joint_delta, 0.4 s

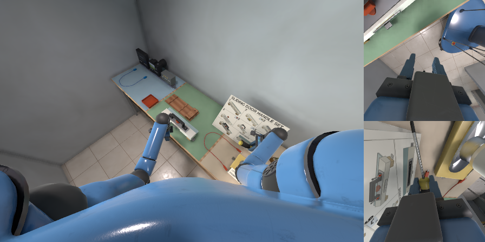R joints 55 12 82 8 -103 62, 329 -520 856, 1 21 -98, -90 43 8, 26. L joints -22 9 94 0 -102 -68, 460 60 893, 0 -1 -100, -100 0 0, 47. Torso joints 774. Base. Camera 98 -7 1684, 51 -5 -86, -10 -100 0

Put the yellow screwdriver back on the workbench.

R629537407448589497491 B500500500
